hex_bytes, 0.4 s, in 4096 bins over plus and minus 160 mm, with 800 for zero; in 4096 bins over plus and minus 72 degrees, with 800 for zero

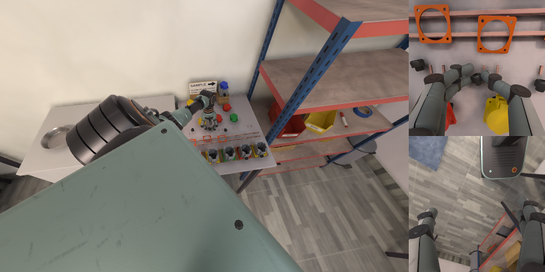R 261 696 -188, 1 100 0, -63 0 78, 126, tips 0 -75 146, 12 74 147, -12 74 147. L 33 775 549, 7 99 -15, -99 6 -10, 12, tips 0 15 145, 12 -13 146, -12 -15 147. Base. Head 51 57. Camera 795, 0 84 54, 100 0 0

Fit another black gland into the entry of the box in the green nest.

8008008008008008000008008008008008008008008008008507DE74B7FF801807FFF8007CC7EC8008207F68008347F0800800800800800
